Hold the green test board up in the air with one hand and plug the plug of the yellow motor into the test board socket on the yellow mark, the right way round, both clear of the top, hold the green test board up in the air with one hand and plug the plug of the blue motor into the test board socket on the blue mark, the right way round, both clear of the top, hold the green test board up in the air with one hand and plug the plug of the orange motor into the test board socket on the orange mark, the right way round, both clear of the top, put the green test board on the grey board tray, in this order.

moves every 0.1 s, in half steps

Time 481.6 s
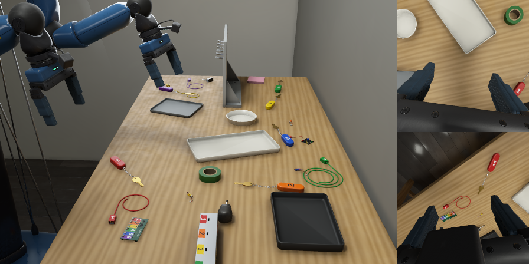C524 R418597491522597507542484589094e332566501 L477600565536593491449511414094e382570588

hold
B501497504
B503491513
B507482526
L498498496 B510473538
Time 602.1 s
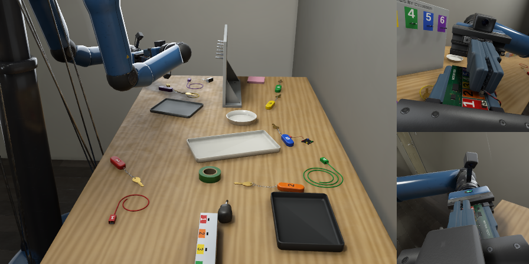C524 R443609686434518573574500567003e438600577 L457617677570500429429500430037e367598658

hold
R500500500500500500490
R500500500500500500510
R500500500500500500506
hold
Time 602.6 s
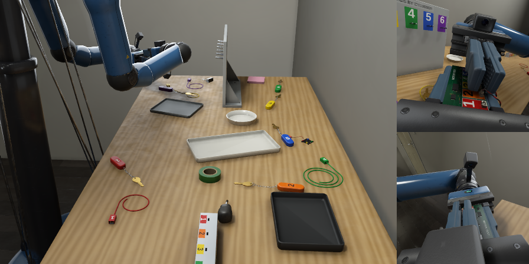C524 R443609686434518573574500567012e438600577 L457617677570500429429500430037e367598658

hold
hold
R500498500
hold
R500492500
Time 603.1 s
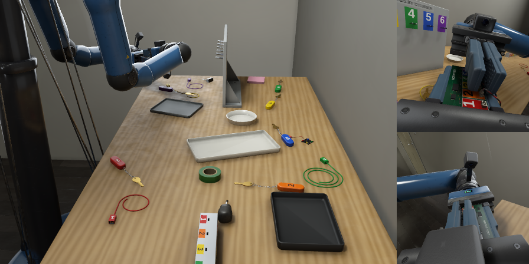C524 R443608686434518573574500567007e438600577 L457617677570500429429500430037e367598658

R498488500
R498492500495500494500
R498496500491500491500
hold
R500500500
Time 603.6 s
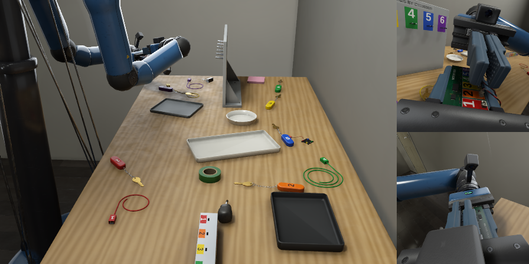C524 R443607686435523572574500567007e438600577 L457617677570500429429500430037e367598658

hold
hold
R496500498
R492500497
hold
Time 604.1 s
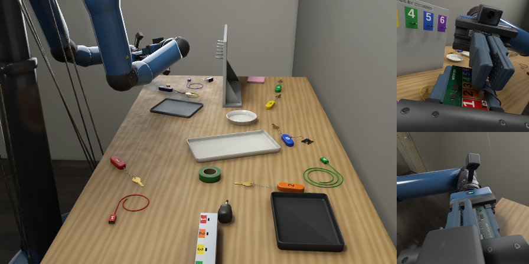C524 R442607685435523572574500567007e437600577 L457617677570500429429500430037e367598658

hold
R498500500
R498504500
R500510498
R500512498
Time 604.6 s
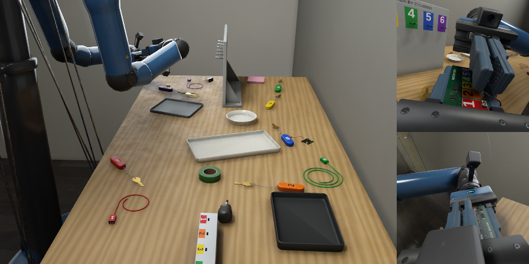C524 R442608685435523572574500567007e437600576 L457617677570500429429500430037e367598658

R500512500
R500512500
R500512500
R500514498
hold
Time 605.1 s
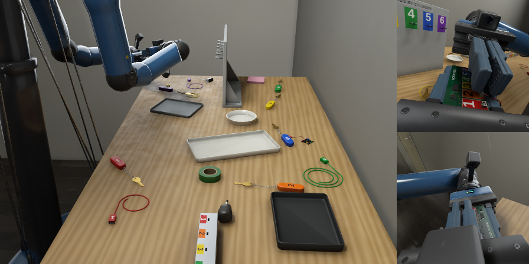C524 R442609686434522572574499567007e437600576 L457617677570499428428500430037e368598658

hold
hold
hold
hold
R500514498
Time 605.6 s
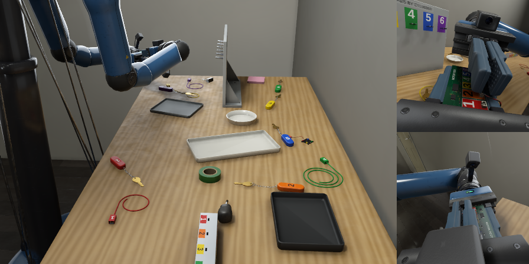C524 R442609686434522572574499567007e437600576 L457617677570499428428500430037e368598658

R500516498
hold
hold
hold
R500512498
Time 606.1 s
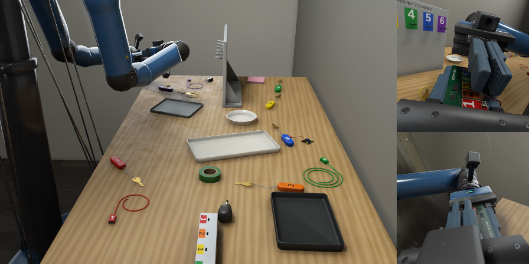C524 R442609686434521572574499567007e437600576 L457617677570499428428500430037e368598658

R500506498
R502494498
R506482497494500499540
R512472497489502505540
R516468496481506514540
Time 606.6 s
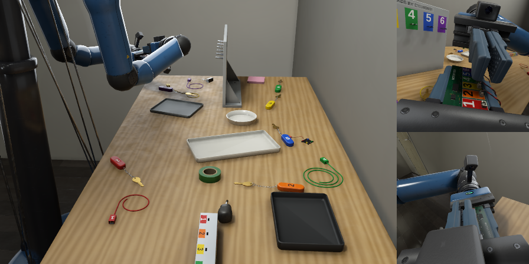C524 R444605685435524572575506566013e438600577 L457616677570500429429500430037e368598658

R516472496472510523540
R514480496461514532530
R510490497454516541500
R506496497449520544500
R506498497447522546500
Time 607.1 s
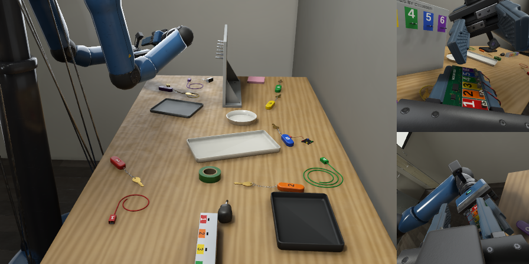C524 R447601684436531570572555541050e440599579 L457617677570500429429500430037e367598658

R506500497447522546500
R506498497447524546500
R506498495447526544500
R506500495449526544500
R506500497449526544500
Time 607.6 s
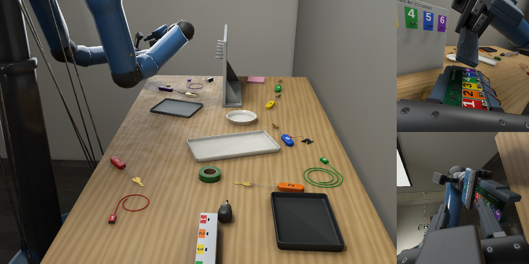C524 R449601683437540567540590483050e441598581 L457617677570500429429500430037e367598658

R506498497447528544500
R506498497449530544500
R506498497449532544500
R506500497448534542500
R506500495448534542500
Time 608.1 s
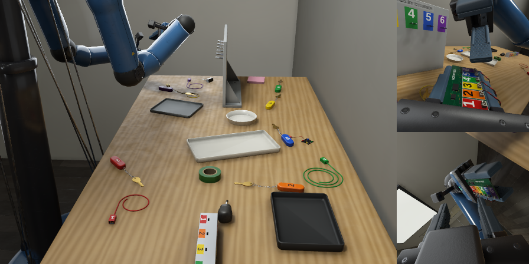C524 R450601683439548564496578438050e442598583 L457617677570500429429500430037e367598658

R506498495450534542500
R506498497450536542500
R506498497450538540500
R506498497450538540500
R506500497452538538500
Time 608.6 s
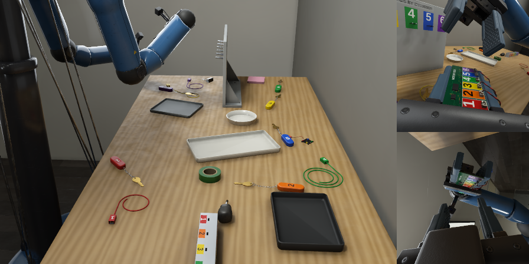C524 R452601682442555560448531421050e444597585 L457617677570500429429500430037e367598658

R502506500457534533500
R498512502465528528500
R495520507476520519500
R491526511485514512500
R489530511
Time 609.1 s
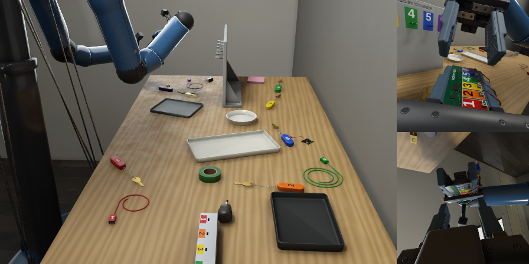C524 R451606684443559557429500430050e444597586 L457617677570500429429500430037e367598658

R489528511
R493522507500500500500
R496514502
R498508502
R498504500
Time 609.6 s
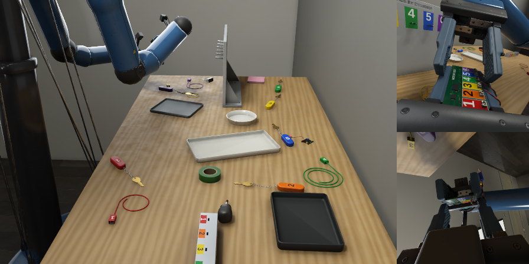C524 R450610685443559557429500430050e443597586 L457617677570500429429500430037e367598658

hold
hold
hold
R500500500500500500470
hold
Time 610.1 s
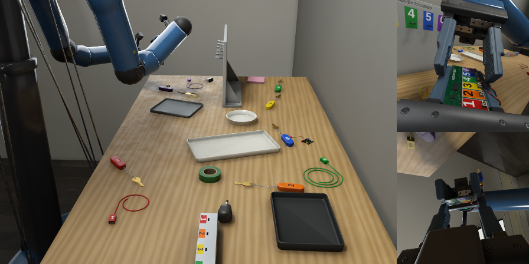C524 R449610685443559558429500430050e442597586 L457617677570500429429500430037e367598658

hold
hold
hold
hold
hold
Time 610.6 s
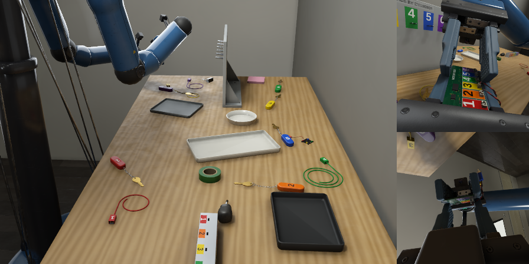C524 R449610685443559558429500430038e443597586 L457617677570500429429500430037e368598658

hold
L500498500500500500510
L500498500500500500507
hold
hold
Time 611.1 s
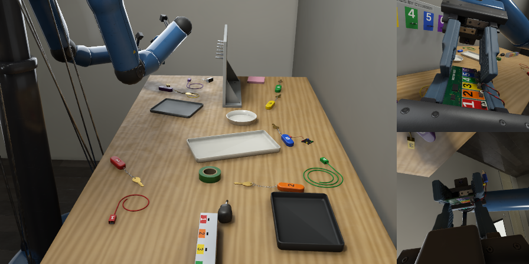C524 R450610685443559557429500430038e443597586 L457617677570500429429500430043e368598658

hold
hold
hold
hold
hold
